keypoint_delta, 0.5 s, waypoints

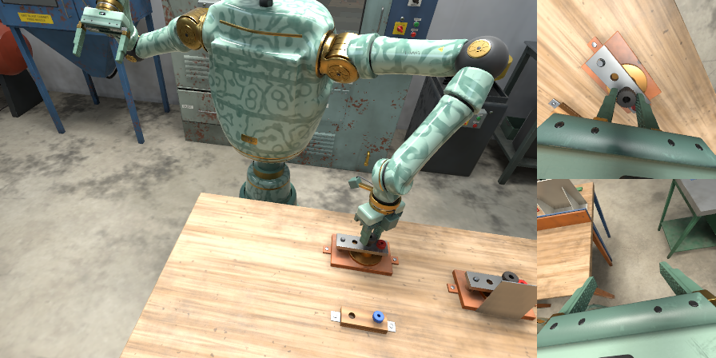R -461 342 906, -16 68 -72, -99 -8 14, 110. L 280 666 548, -1 100 1, 88 0 47, 32. Base. Camera 750, 1 65 76, 100 -2 0

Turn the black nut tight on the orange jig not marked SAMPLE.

R500500501 L500500502474501466531501534 B500500500
